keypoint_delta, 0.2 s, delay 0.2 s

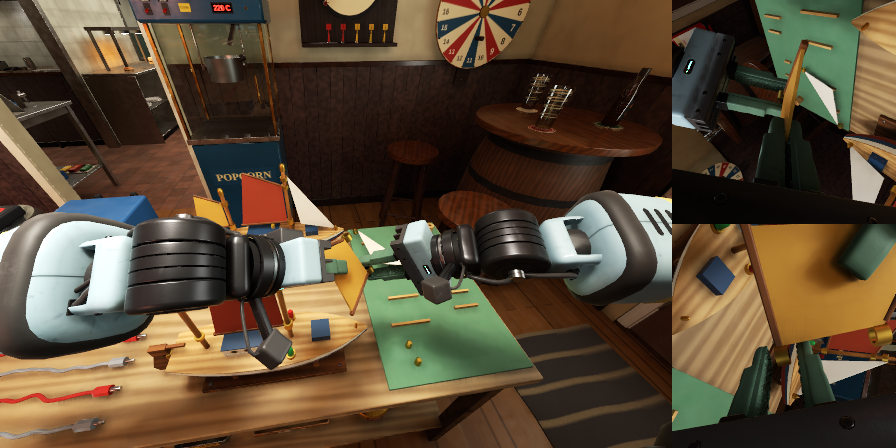R 61 332 283, -76 57 31, -53 -82 22, 23. L 2 280 238, 64 59 50, -76 58 30, 2. Base. Head -8 39. Camera 585, 0 63 77, 100 0 0

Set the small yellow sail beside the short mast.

R513491496501501500501501501 L500500500496503501503498498 E500500
